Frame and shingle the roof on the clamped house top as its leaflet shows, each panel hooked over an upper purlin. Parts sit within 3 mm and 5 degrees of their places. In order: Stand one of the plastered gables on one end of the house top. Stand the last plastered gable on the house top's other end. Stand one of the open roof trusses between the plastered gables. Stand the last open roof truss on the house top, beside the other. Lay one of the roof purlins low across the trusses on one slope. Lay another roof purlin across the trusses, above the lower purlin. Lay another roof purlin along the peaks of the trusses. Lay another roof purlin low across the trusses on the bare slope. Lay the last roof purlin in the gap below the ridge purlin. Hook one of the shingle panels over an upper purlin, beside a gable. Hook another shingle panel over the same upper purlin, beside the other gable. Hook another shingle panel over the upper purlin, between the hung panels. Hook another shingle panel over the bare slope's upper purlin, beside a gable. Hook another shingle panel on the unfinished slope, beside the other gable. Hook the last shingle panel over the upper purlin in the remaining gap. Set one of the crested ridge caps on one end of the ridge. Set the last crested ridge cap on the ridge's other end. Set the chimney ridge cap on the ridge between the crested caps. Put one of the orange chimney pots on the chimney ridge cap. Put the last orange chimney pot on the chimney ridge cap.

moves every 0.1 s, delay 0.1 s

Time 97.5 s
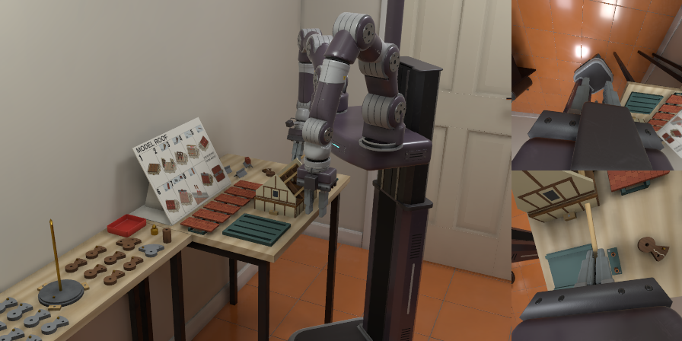C522 R539714808484589458415509551007e551594825 L543677607503600503413501549029e564559630

R468472465492501491500
R472478457493499489500
R475483451493498488500
R479488448493497487500
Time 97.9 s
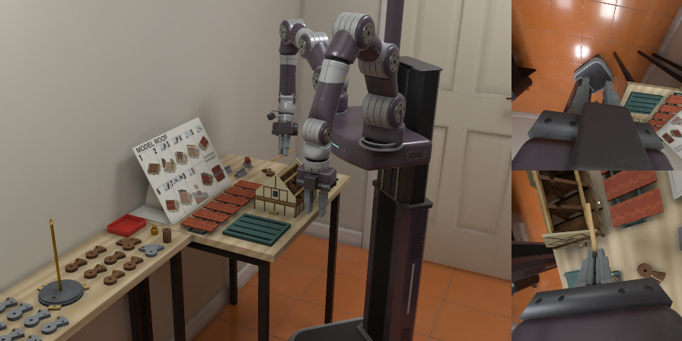C522 R527705792498587450417527549007e533586815 L543677607503600503413501549029e564559630

R483492447493496486500
R488496447493496486500
R494501448494496486500
R499504457495497489500
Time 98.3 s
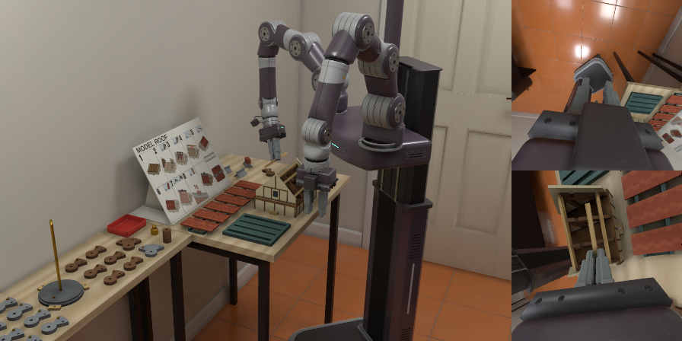C522 R522704770519581444422547541007e515588801 L543678607503600503413501549029e564559630

R503506469496498492500
R505505482497499495500
R504503492
hold
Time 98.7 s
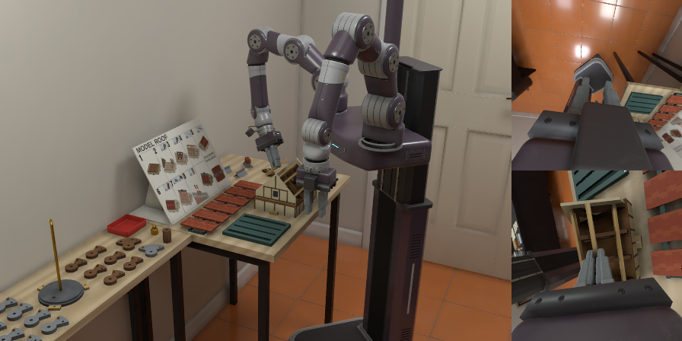C522 R523706762527576441426555538007e508592796 L543678607503600503413501549029e564559630

hold
hold
R501500499
R502501497502498500500
R502502496503497499500
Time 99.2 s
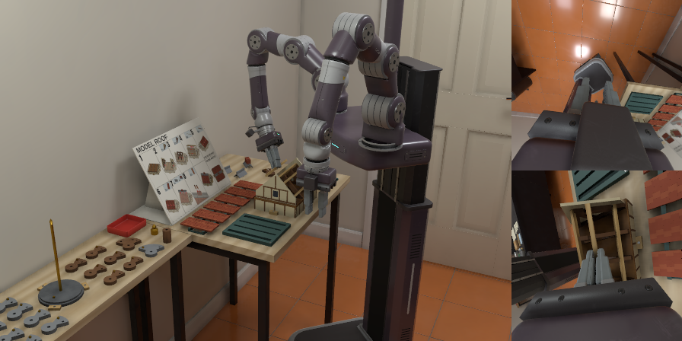C522 R523706761527577442426555538007e508592795 L543678607503600503413501549029e564559630

R502501495503497499500
R502502496
R503503497
R504503497500500500500
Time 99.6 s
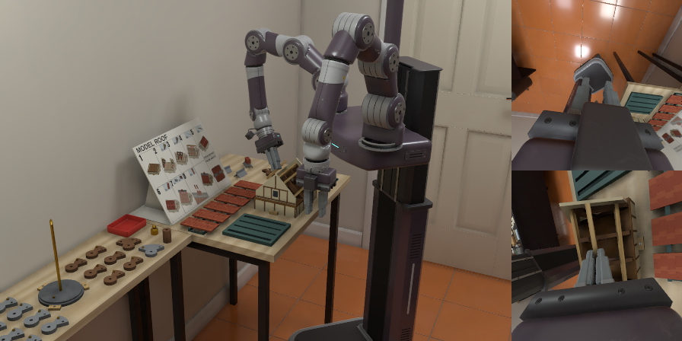C522 R523707760530578445425555537007e506593793 L543678607503600503413501549029e564559630

R502502497
R501501496
R502502496499501501500
R504503497498502501500
